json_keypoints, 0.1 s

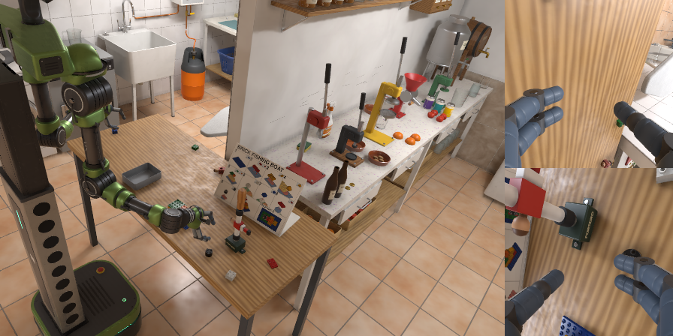R 366 -552 125, 55 -18 -81, -81 -36 -47, 51, tips 0 -34 145, 12 34 146, -12 34 146. L 508 419 140, 62 -15 -77, 78 1 62, 51, tips 0 35 145, 12 -34 147, -12 -34 146. Base. Camera -400 -1369 1259, 63 52 -58, 70 -71 12
{"right": {"points": [299.5, -530.8, 223.0, 394.4, -539.6, 141.9, 336.9, -565.2, 108.6], "thumb": [0.0, -34.5, 145.3], "index": [11.5, 33.7, 146.5], "middle": [-11.5, 33.9, 146.4]}, "left": {"points": [434.0, 436.8, 233.2, 536.0, 419.6, 162.7, 480.2, 419.0, 118.2], "thumb": [0.0, 34.5, 145.5], "index": [11.5, -34.0, 147.0], "middle": [-11.5, -33.8, 146.4]}, "base": [0.0, 0.0, 0.000]}

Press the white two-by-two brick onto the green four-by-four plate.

{"right": {"points": [304.8, -592.0, 214.7, 386.0, -616.3, 122.6, 323.0, -640.6, 100.8], "thumb": [0.0, -34.7, 146.0], "index": [11.5, 33.9, 146.7], "middle": [-11.5, 34.8, 146.4]}, "left": {"points": [434.0, 436.9, 233.1, 536.0, 419.7, 162.6, 480.3, 419.1, 118.2], "thumb": [0.0, 34.1, 145.5], "index": [11.5, -34.0, 147.2], "middle": [-11.5, -33.9, 146.4]}, "base": [-0.1, -0.2, 0.000]}
